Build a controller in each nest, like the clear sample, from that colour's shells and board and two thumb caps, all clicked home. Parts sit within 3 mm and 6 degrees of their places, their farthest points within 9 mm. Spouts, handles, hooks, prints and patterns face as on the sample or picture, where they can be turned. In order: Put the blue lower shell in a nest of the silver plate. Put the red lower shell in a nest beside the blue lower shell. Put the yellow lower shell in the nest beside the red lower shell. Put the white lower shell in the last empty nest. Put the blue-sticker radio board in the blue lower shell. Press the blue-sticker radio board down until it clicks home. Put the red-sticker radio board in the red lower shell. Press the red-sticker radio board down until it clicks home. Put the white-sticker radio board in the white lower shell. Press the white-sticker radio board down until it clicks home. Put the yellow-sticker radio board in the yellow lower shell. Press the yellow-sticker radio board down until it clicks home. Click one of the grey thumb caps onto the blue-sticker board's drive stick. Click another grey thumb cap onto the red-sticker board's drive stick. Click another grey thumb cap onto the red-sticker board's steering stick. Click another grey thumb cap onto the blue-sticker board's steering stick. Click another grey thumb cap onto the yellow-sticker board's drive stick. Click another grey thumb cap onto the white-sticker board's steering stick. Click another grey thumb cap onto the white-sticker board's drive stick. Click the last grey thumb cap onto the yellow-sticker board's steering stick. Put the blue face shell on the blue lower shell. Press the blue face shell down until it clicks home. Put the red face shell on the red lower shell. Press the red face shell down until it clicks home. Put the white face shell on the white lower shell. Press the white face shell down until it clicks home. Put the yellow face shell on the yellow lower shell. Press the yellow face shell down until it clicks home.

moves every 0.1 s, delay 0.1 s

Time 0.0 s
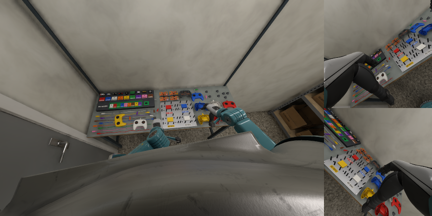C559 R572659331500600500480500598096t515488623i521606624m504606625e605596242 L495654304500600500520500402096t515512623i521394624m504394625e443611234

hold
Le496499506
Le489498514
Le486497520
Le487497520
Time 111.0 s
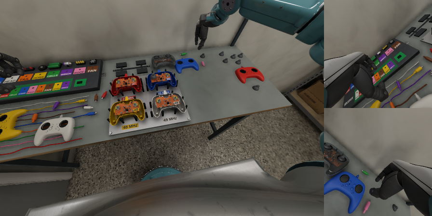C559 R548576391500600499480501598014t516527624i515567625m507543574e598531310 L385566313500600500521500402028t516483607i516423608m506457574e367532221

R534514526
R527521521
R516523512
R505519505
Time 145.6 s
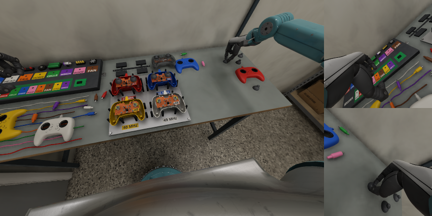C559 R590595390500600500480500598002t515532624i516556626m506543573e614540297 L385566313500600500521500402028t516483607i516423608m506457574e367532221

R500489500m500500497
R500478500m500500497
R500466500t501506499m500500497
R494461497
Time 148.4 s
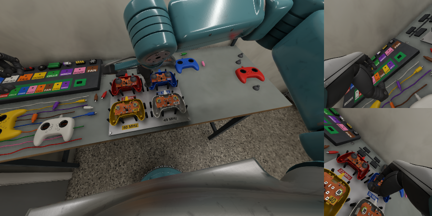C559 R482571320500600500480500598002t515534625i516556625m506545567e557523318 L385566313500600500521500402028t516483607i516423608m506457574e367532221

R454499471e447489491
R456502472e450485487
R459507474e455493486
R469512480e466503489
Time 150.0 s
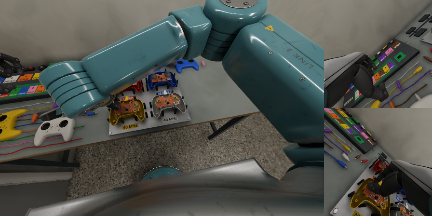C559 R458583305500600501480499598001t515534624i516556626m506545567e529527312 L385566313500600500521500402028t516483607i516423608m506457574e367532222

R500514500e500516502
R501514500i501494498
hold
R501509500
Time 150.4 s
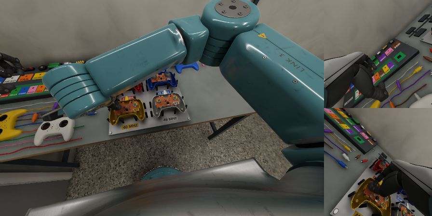C559 R458584305499600501480499598001t514534624i516555626m506545567e529529313 L385566313500600500521500402028t516483607i516423608m506457574e367532222

R500505500
R500503500
R500502500
hold
R500502500
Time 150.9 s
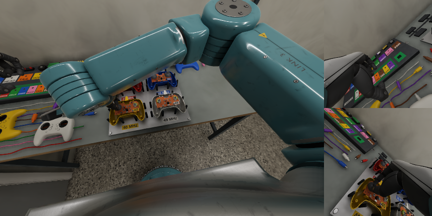C559 R459583305500600500480500598002t515533625i517555626m506545567e529529312 L385565313500600500521500402028t516483607i516423608m506457574e367532222

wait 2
R500501500t500503499i500497499
Rt499500500i500499500
R500500500t500499500i500501500
R500498500t500498500i500502500
R500491500t500498500i500503500
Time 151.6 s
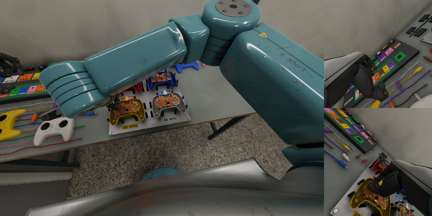C559 R459583305500600500480500598004t515532625i516557626m506545567e529529312 L385565313500600500521500402028t516483607i516423608m506457574e367532221

R501484500t501497500i500503500
R507479502t500493500i499510500m500500502e508484501
R516478504t500495500m500499505e516474502
R530483507t500498500e528478506
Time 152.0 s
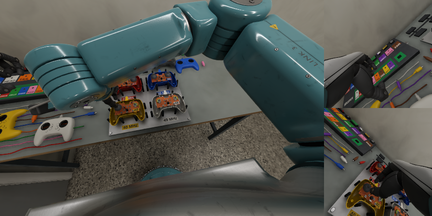C559 R462575306500600500480500598013t515526625i516565626m506544569e533522313 L385566313500600500521500402028t516483607i516423608m506457574e367532221

R542491509i499502500m500499504e541491511
R549498511m500500502e550498512
R551501511m500500502e551499508
R552502511m500500502
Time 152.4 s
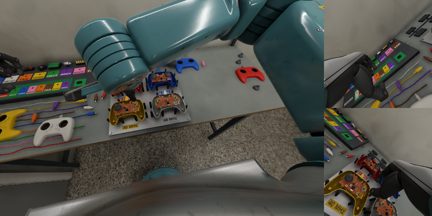C559 R479573309499600500480500598014t515527625i515567626m507543572e547520316 L385566313500600500521500402028t516483607i516423608m506457574e367532221

R551502512
R550502514
R549502515
R549502517e559503485
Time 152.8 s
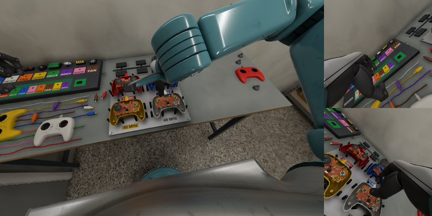C559 R503573316500600500480500598014t515527625i515567626m507543574e577522316 L385566313500600500521500402028t516483607i516423608m506457574e367532221

R548502520
R548501522
R549502522
R551502521
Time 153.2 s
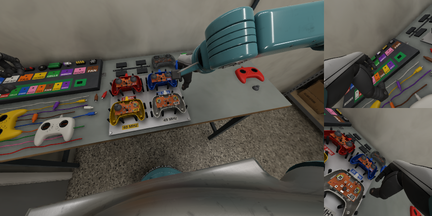C559 R521574324500600500480500598014t515527625i515567626m507543574e596524310 L385566313500600500521500402028t516483607i516423608m506457574e367532221

R553502518
R555502514
R556502509
R556501505500500500500
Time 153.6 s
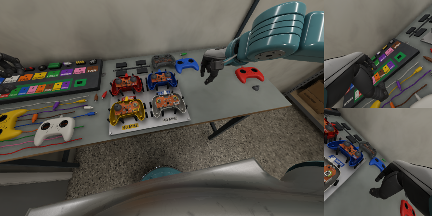C559 R547575332500600500480500598014t515527625i515567626m507543574e623531287 L385566313500600500521500402028t516483607i516423608m506457574e367532221

R555501501
R554502500
R553502500
R552502502
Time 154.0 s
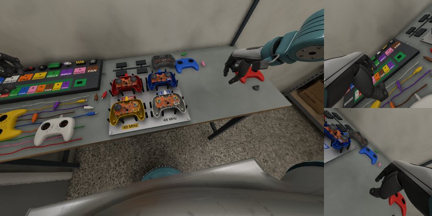C559 R570576332500600500479500598014t515527625i515567626m507543574e634535264 L385566313500600500521500402028t516483607i516423608m506457574e367532221

R551502505
R551502508e505506471
R551502509e502507479
R551503510
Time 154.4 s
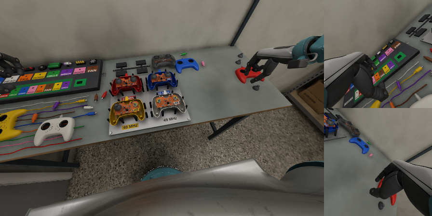C559 R592576335499600500479500598014t515527625i515567626m507543574e636537251 L385566313500600500521500402028t516483607i516423608m506457574e367532221

R550506510
R544513509
R534520508
R519522505
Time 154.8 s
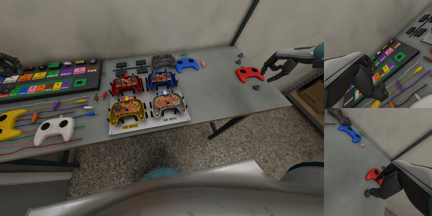C559 R610582339499600500479500598014t515527625i515567626m507543574e636537247 L385566313500600500521500402028t516483607i516423608m506457574e367532221

R507520501
R501511500
R500504500
hold
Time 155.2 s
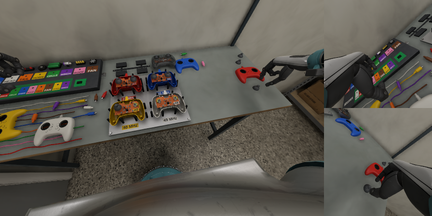C559 R612587340500600500479500598014t515527625i515567626m507543574e636537247 L385566313500600500521500402028t516483607i516423608m506457574e367532221

R500500500
R500500500
R500504501
R500510501
R501515501
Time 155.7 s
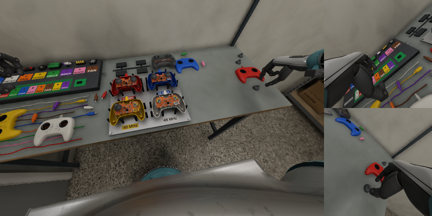C559 R612588340500600500479500598014t515527625i515567626m507543574e636537247 L385566313500600500521500402028t516483607i516423608m506457574e367532221

R501517501
R500515501
R500510500e500504502
R500504500
